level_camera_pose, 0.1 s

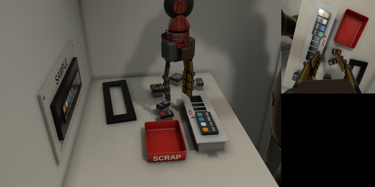R 96 440 766, 0 100 -1, -91 0 -42, 60. Camera 544, -3 50 87, 100 5 0
R524610441500600499409500458060

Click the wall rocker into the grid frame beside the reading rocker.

R515612450500600500420499440060
